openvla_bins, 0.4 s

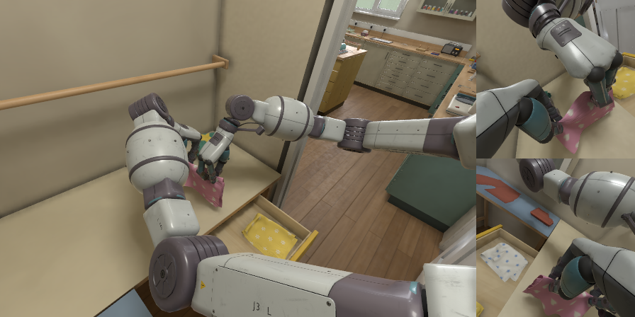R -87 62 811, -12 78 61, -68 38 -62, 0, tips 22 45 154, 31 64 155, 6 64 155. L -183 4 865, -12 78 62, -68 39 -62, 0, tips 23 -43 153, 30 -63 155, 7 -65 154. Base. Camera 1526, 12 -78 -61

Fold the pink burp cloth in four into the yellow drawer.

159 137 121 128 128 128 1 128 128 128 128 128 128 128 128 128 159 137 121 128 128 128 0 128 128 128 128 128 128 128 128 128 128 128 128
